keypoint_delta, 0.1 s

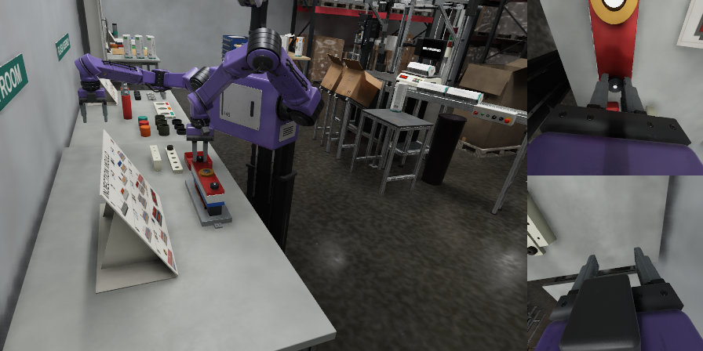R -656 457 1356, 0 100 0, -93 0 -37, 66. L -196 508 1157, -1 100 0, -98 -1 -18, 25. Base. Camera 635, 3 44 90, 100 -8 0

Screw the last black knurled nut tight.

R500500500 L499500499529501521476500486 B500500500
